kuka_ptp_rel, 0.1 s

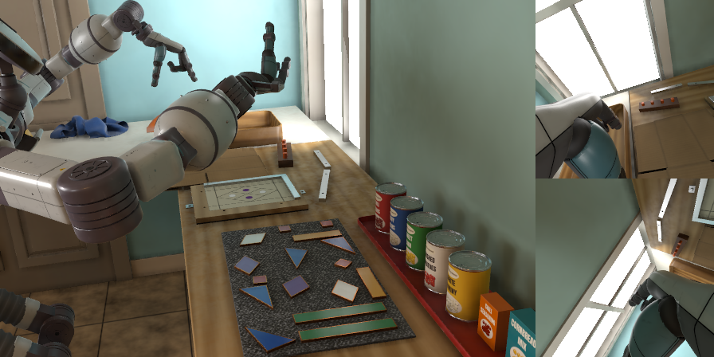R joints 128 57 -82 110 -35 -2 -51, 837 -97 444, 43 53 73, 45 57 -69, 85, tips 21 -14 152, 22 129 153, 8 54 93. L joints 128 86 -62 119 86 -85 47, 616 440 294, 3 -17 -99, -98 -18 0, 83, tips 21 14 152, 22 -125 154, 8 -55 93. Torso joints 294. Camera 448 -1509 641, 22 91 -35, 97 -26 -6

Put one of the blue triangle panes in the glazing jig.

R: PTP_REL {A1 0.20, A2 0.68, A3 0.55, A4 0.39, A5 6.16, A6 -3.03, A7 5.26}
R: GRIP(85.7)
